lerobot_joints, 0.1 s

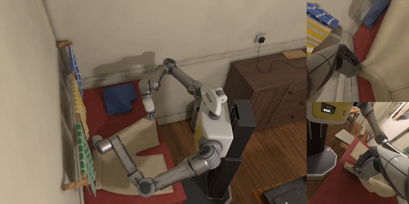R joints 64 69 -41 134 120 -72 -30, 438 -142 989, -1 0 -100, -31 95 0, 0, tips 18 48 132, 26 63 136, 7 62 135, -11 56 132. L joints 58 33 -42 86 59 -58 -20, 800 71 892, 36 0 -93, -39 91 -16, 0, tips 18 -48 132, 25 -64 136, 6 -61 136, -11 -55 131. Torso joints 630. Base. Camera 357 941 2328, 4 -67 -74, -100 -7 0
{"right_j1.pos": 64.2, "right_j2.pos": 68.8, "right_j3.pos": -41.2, "right_j4.pos": 133.5, "right_j5.pos": 119.7, "right_j6.pos": -72.1, "right_j7.pos": -30.1, "right_grip.pos": 0, "right_thumb_x.pos": 18.3, "right_thumb_y.pos": 47.9, "right_thumb_z.pos": 131.7, "right_index_x.pos": 26.2, "right_index_y.pos": 63.1, "right_index_z.pos": 135.8, "right_middle_x.pos": 6.9, "right_middle_y.pos": 62.3, "right_middle_z.pos": 135.5, "right_ring_x.pos": -10.8, "right_ring_y.pos": 56.3, "right_ring_z.pos": 131.8, "left_j1.pos": 58.4, "left_j2.pos": 32.5, "left_j3.pos": -41.5, "left_j4.pos": 85.8, "left_j5.pos": 59.0, "left_j6.pos": -58.0, "left_j7.pos": -20.4, "left_grip.pos": 0, "left_thumb_x.pos": 18.2, "left_thumb_y.pos": -47.8, "left_thumb_z.pos": 132.4, "left_index_x.pos": 24.8, "left_index_y.pos": -64.4, "left_index_z.pos": 136.3, "left_middle_x.pos": 6.2, "left_middle_y.pos": -61.3, "left_middle_z.pos": 135.5, "left_ring_x.pos": -11.2, "left_ring_y.pos": -55.4, "left_ring_z.pos": 131.5, "t1.pos": 629.8, "forward.pos": 0.0, "left.pos": 0.0, "turn_left.pos": 0.0}

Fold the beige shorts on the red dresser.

{"right_j1.pos": 66.8, "right_j2.pos": 67.1, "right_j3.pos": -41.3, "right_j4.pos": 134.3, "right_j5.pos": 119.1, "right_j6.pos": -71.9, "right_j7.pos": -26.0, "right_grip.pos": 0, "right_thumb_x.pos": 21.3, "right_thumb_y.pos": 77.8, "right_thumb_z.pos": 114.7, "right_index_x.pos": 21.1, "right_index_y.pos": 40.1, "right_index_z.pos": 125.5, "right_middle_x.pos": 6.3, "right_middle_y.pos": 50.0, "right_middle_z.pos": 129.4, "right_ring_x.pos": -10.9, "right_ring_y.pos": 55.5, "right_ring_z.pos": 131.5, "left_j1.pos": 58.4, "left_j2.pos": 33.5, "left_j3.pos": -40.8, "left_j4.pos": 86.3, "left_j5.pos": 60.5, "left_j6.pos": -58.2, "left_j7.pos": -21.4, "left_grip.pos": 0, "left_thumb_x.pos": 22.2, "left_thumb_y.pos": -79.0, "left_thumb_z.pos": 115.1, "left_index_x.pos": 21.2, "left_index_y.pos": -39.0, "left_index_z.pos": 124.9, "left_middle_x.pos": 5.9, "left_middle_y.pos": -50.1, "left_middle_z.pos": 129.9, "left_ring_x.pos": -11.2, "left_ring_y.pos": -55.3, "left_ring_z.pos": 131.4, "t1.pos": 629.8, "forward.pos": 0.1, "left.pos": 0.1, "turn_left.pos": 0.0}
